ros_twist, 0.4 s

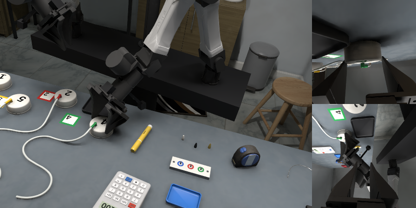R 339 -117 213, -8 70 -71, -99 -1 10, 27. L 419 57 32, 70 -35 -63, 45 90 0, 75. Camera 986 409 669, -74 -24 -63, -40 91 12

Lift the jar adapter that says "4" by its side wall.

right_twist: {linear: {x: 0.000, y: 0.000, z: 0.000}, angular: {x: 0.00, y: 0.00, z: 0.00}}
right_gripper: {position: 0.027}
left_twist: {linear: {x: 0.002, y: 0.002, z: -0.034}, angular: {x: 0.03, y: 0.04, z: 0.00}}
left_gripper: {position: 0.075}
